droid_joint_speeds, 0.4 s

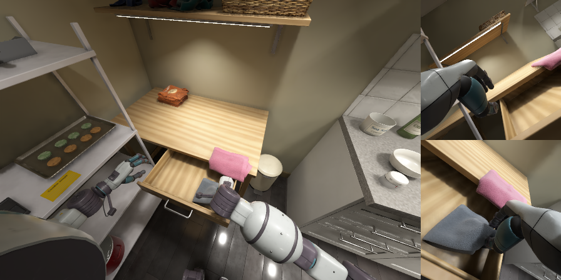R joints 33 28 -65 124 -6 -96 73, 436 11 781, -4 1 -100, 99 -12 -4, 15, tips 22 41 152, 30 76 154, 6 77 154. L joints -29 38 20 116 -27 17 66, 453 430 876, 71 -22 -67, -63 22 -74, 40, tips 21 -28 153, 30 -88 154, 6 -88 154. Torso joints 531. Base. Head 12 48. Camera 152 16 1506, 65 14 -74, 21 -98 0

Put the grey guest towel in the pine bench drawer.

[-0.01, -0.04, -0.02, -0.08, -0.04, 0.05, 0.01, 1.00, 0.000, 0.000, 0.000, 0.000, 0.000, 0.000, 0.000, 0.000, 0.000, 0.00, 0.00, 0.00, 0.00, 0.00, 0.00, 0.00, 0.66, 0.000, 0.000, 0.000, 0.000, 0.000, 0.000, 0.000, 0.000, 0.000, 0.000, 0.000, 0.000, 0.000, 0.00, 0.00]
